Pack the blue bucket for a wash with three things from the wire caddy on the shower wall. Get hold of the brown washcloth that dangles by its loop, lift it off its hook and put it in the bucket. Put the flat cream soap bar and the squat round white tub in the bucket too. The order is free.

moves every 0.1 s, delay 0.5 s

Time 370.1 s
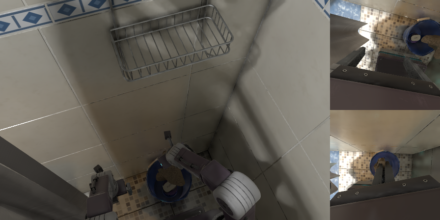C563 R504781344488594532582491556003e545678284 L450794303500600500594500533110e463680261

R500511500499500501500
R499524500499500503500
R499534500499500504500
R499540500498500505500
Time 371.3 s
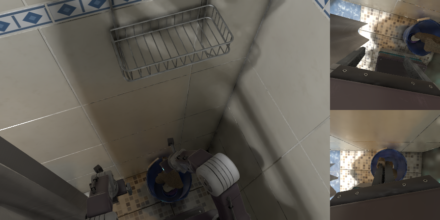C563 R503807344480594528583501556003e535686299 L450794303500600500594500533110e463679261

R498543500500502505500
R499543501500503505500
R499543501500502504500
R499544501501502503500
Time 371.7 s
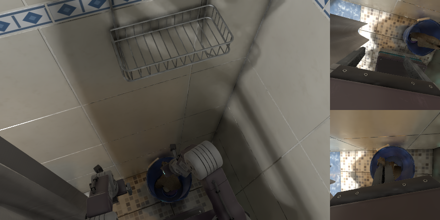C563 R502827344474593527585509552003e528699313 L450794303500600500594500533110e463679261

R499544500501502503500
R499543500501501503500
R499543501501501503500
R499543501501501502500
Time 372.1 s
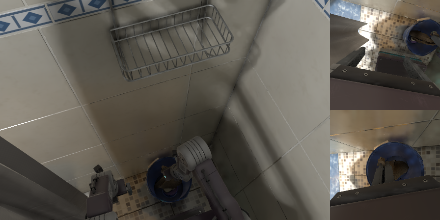C563 R501846345469591527586515550003e524718324 L450794303500600500594500533110e463679261

R500541501502501501500
R500538501502501501500
R499530501
R499520500501500501500
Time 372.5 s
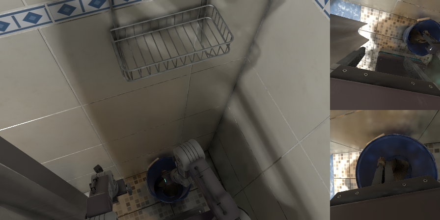C563 R501865345466590528586517548003e522738330 L450794303500600500594500533110e463679261

R500510500
hold
hold
hold
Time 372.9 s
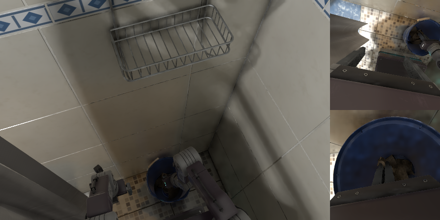C563 R501883346465588530586518548003e522757329 L450794303500600500594500533110e463679261

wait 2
R500499500500500500540
R500499500500500500540
R500499500500500500540
R500499500500500501540
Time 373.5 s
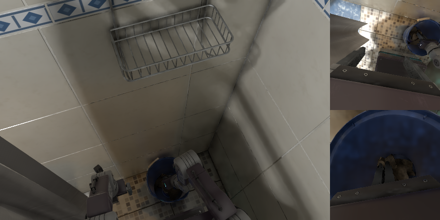C563 R500887346464588531586518548003e523764328 L450794303500600500594500533110e463680261

R500499500500500501516
hold
hold
hold
R500493499
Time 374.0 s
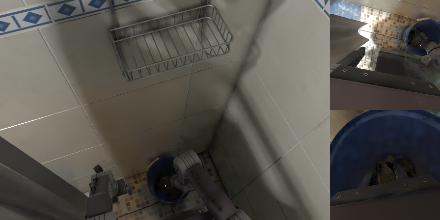C563 R500887346464588531586518548043e522763328 L450794303500600500594500533110e463680261

R500482499
R501470498499500500500
R501459498
R501451498499500500540
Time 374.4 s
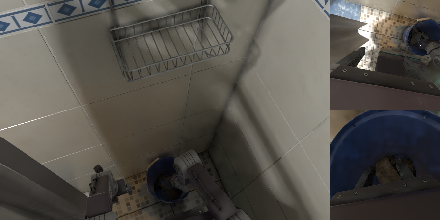C563 R500887346464588531586519548059e523764329 L450794303500600500594500533110e463680261

R501447498499500499540
R502446498499500499540
R502446498500499499521
R502449498500498498500
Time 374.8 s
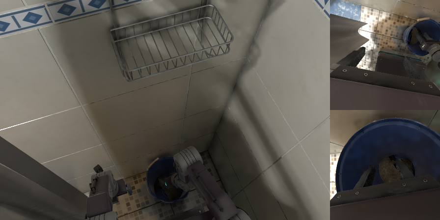C563 R501878345464588530586519548059e522757330 L450794303500600500594500533110e463679261

R501453498500498498500
R501462498500499498500
R501472499500499498500
R500483500
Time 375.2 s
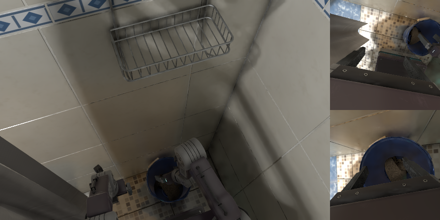C563 R501855344465589530586518548109e522734329 L450794303500600500594500533110e463680261

R500493500
hold
R500499500
hold
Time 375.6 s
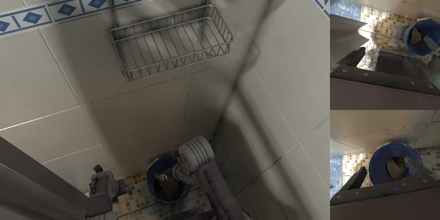C563 R502837344467590529585515550110e525714323 L450794303500600500594500533110e463680261

hold
hold
hold
hold
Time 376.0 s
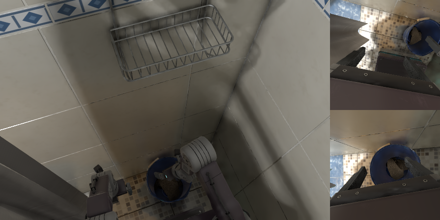C563 R502834344467590529585515550110e526710321 L450794303500600500594500533110e463680261

hold
hold
hold
hold
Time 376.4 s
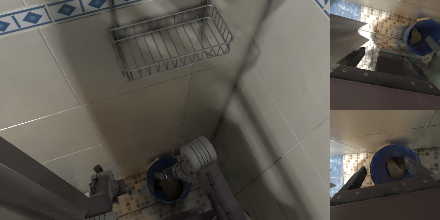C563 R502834344467590529585515550110e526710321 L450794303500600500594500533110e463680261

hold
hold
hold
hold
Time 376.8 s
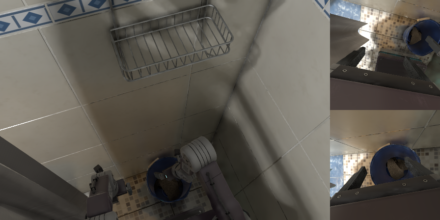C563 R502834344467590529585515550110e526710321 L450794303500600500594500533110e463680261

done
